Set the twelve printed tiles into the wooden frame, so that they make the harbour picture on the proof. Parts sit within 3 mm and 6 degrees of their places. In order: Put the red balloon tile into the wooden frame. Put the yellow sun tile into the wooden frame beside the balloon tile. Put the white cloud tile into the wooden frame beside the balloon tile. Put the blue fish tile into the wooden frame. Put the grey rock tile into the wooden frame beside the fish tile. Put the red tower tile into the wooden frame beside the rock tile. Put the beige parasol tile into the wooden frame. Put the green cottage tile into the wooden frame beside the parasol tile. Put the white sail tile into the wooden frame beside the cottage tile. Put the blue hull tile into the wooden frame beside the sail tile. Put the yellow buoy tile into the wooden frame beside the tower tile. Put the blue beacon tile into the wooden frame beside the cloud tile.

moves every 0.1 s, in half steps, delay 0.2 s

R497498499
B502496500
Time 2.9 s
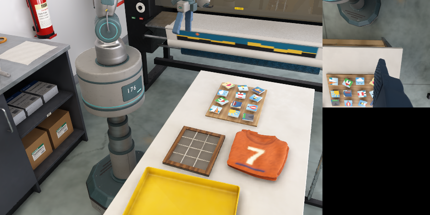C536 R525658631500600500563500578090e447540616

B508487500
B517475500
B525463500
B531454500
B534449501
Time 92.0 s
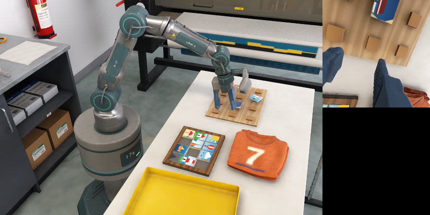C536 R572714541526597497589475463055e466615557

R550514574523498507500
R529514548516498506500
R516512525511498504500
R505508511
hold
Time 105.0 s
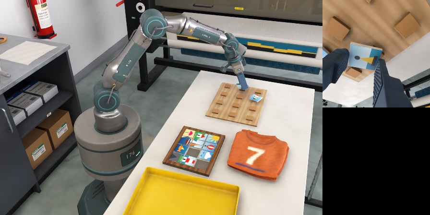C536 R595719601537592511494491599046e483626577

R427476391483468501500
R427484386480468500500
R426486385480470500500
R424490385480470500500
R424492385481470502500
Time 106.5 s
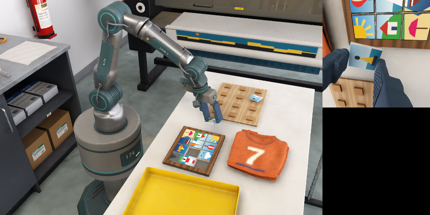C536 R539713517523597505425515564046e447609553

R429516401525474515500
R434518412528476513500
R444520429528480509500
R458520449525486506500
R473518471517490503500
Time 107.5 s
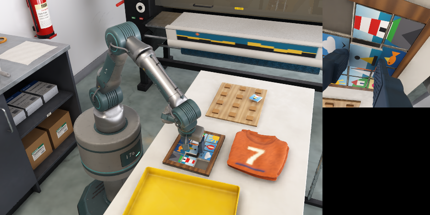C536 R516722487505592539409489540046e457619526

hold
R499498503
R502498504
hold
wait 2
R498506505
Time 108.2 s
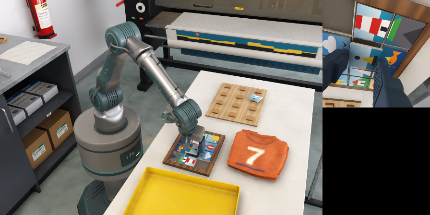C536 R517722487505592539409489540046e457619526

R499514507
R500516509500498500500
R501512506
R500508504
R497504504500500500510
R497500504500500500508
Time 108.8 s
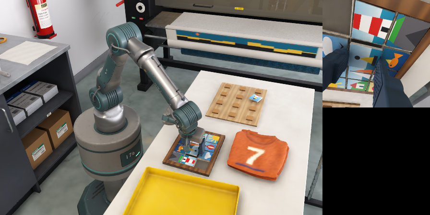C536 R517725488505592539409488539046e458620526

hold
hold
hold
hold
R502488504498502501500
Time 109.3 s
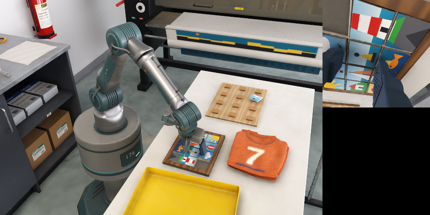C536 R517726488505592539409489539054e458620526

R505478506496504500500
R515466517489508501500
R526462532483516501500
R545460548474526501500
R559464560471532498500
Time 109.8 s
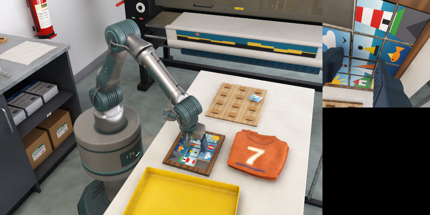C536 R519721490506594534410490543054e457618529

R571468571471538496500
R577474574476542491500
R581478579481544489500
R582482581489546485500
R581486583495546485500
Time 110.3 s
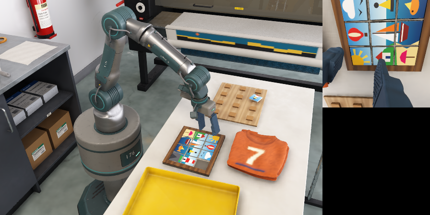C536 R536714506515599508429505570054e452612546

R582488585500546487500
R585490586507548486500
R586492588510548489500
R583494587513548490500
R584496589515550491500
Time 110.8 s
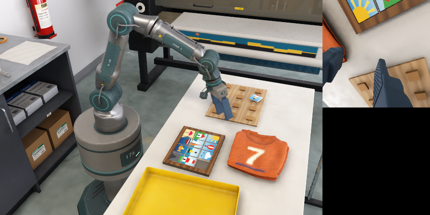C536 R557711527526596497464513592054e455611554

R585498586516550492500
R585500586517550494500
R584502584517552494500
R582504585515552495500
R582506585514552496500
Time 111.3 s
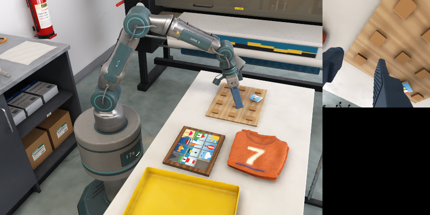C536 R579711549530595497507501600054e469617560

R581508583512554497500
R580510580509554496500
R574512573506550495500
R564514561504542494500
R551514547502534495500
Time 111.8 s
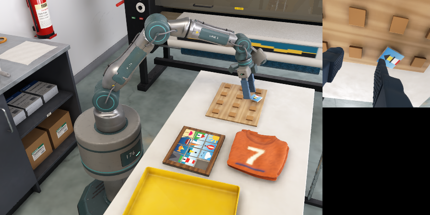C536 R601713570529595492551492585054e487628568

R533514529502522495500
R518512516500512496500
R505506506
R499500503501502497500
hold
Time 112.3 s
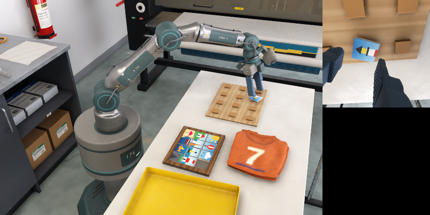C536 R611718579529595486569489572054e498640575

hold
hold
R498498501
R500500500
R501512497
R502524495
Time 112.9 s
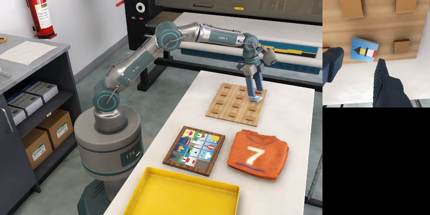C536 R611718579530594487569488571054e498640576

R502530495
R502526495
R500518496
R497510495500500500489
hold
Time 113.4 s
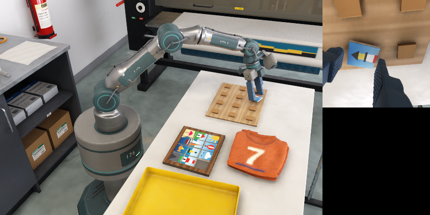C536 R612724578530594487569488571054e500642575

R496498500
hold
R497494499
R496486497
R492474493500496500496
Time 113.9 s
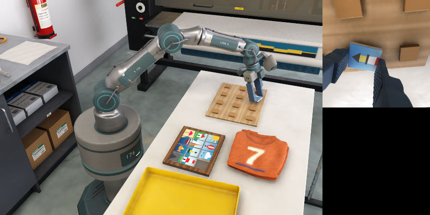C536 R612726578530594487569488571047e501642575

R479460479499488503500
R465452459499478503500
R449448433497466504500
R434450416495456504500
R425456403493452503500
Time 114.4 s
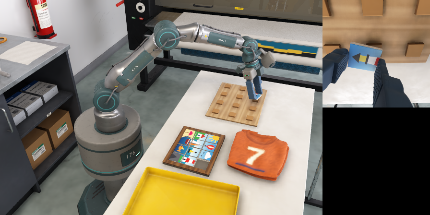C536 R608718572530595489561490579047e497637572

R421464398490450502500
R419470394486450502500
R418474393484450503500
R418478393482450504500
R416482392480450505500
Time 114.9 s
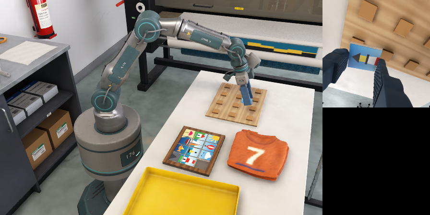C536 R589709547532594494523498597047e479622561

R416484392481450507500
R416486392482452509500
R416492392482452513500
R414496392484452514500
R414498392487452515500
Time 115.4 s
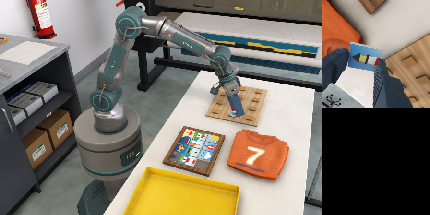C536 R570706523531595494483512598047e463615553

R414500392492454517500
R413506395498454519500
R415510399505452520500
R416516402511452519500
R419520408519452517500
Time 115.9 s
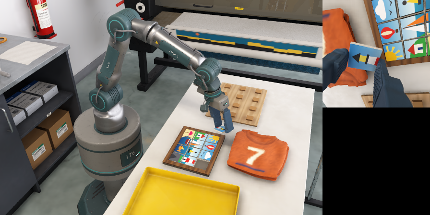C536 R547706494521598499440514579047e457613545

R423530417526454512500
R430536427529458511500
R444546447528466507500
R460548466521474503500
R476542487513484500500
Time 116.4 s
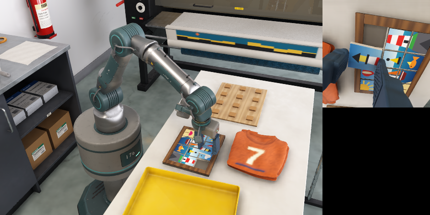C536 R528713473506597524413493549047e461621526

R488528499
R495516504501498502500
hold
R501498502500500500500
hold
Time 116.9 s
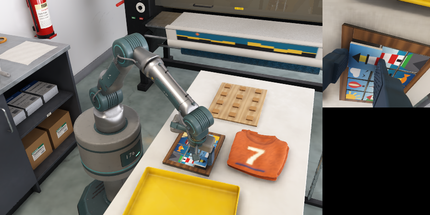C536 R523722470502594533409488540047e464627517

hold
R501506506
R500514509
R500518509
R499512507
R500508504
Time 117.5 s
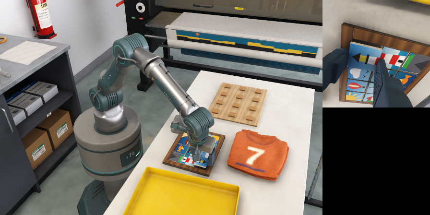C536 R523724470502594533409489540047e464627517

R499504503500498500510
R499500503500498500508
hold
hold
hold
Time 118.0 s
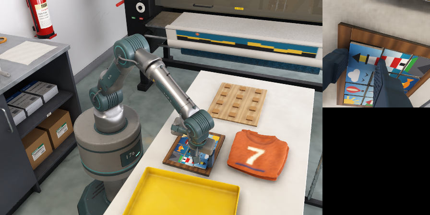C536 R524726471502594533409488539048e465628517

hold
R497488504499502498500
R495476504497506499500
R492458511491514500500
R486448518487522500503
R478440528481534498500
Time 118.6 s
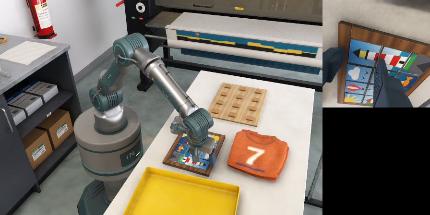C536 R523725471503594533409489540055e464627518

R474436534477546498504
R470436540478554495500
R469438546480560494504
R465442547486562493500
R466442549489564492503
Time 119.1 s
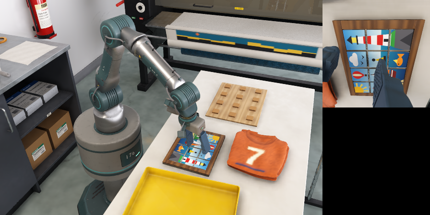C536 R518710478512598514427500569061e450614535

R464444550492564488500
R462446551494566487503
R462448551498566486500
R463450553501564484503
R463452553502564481500
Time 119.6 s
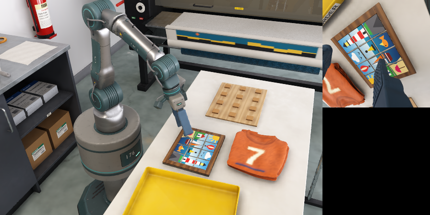C536 R510696490523597494476512596071e430606558

R463452553503562479503
R466456549503560474500
R467460547505554473504
R472466540504546476500
R479472530503536479500
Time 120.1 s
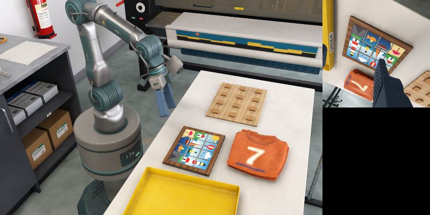C536 R501684503533592479533510594077e408607576

R485482520501524484500
R491488513500514491500
hold
hold
hold
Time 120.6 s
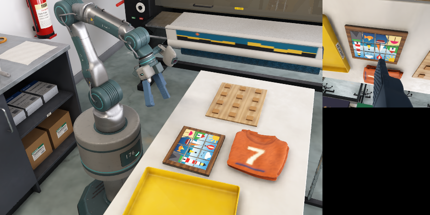C536 R496679510540587471558500581081e395612585

R498498501
hold
R496498502
hold
hold
hold
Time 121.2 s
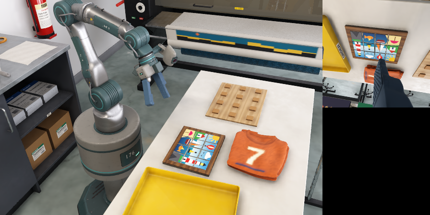C536 R496678510540587470559500581081e394612585

hold
hold
hold
hold
hold
